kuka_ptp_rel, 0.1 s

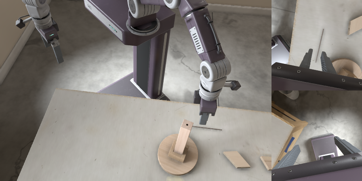R joints -32 39 82 0 59 32, 431 50 106, 0 0 -100, 0 -100 0, 110. L joints 79 46 81 -4 50 58, 134 646 60, -4 6 -100, 72 70 1, 28. Torso joints 684. Camera 627 891 861, -37 -49 -79, -80 60 0

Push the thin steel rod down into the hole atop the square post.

R: PTP_REL {A1 0.03, A2 -0.02, A3 0.05, A4 0.01, A5 -0.03, A6 -0.03}
L: PTP_REL {A1 0.41, A2 1.34, A3 -2.13, A4 0.86, A5 1.49, A6 -0.71}
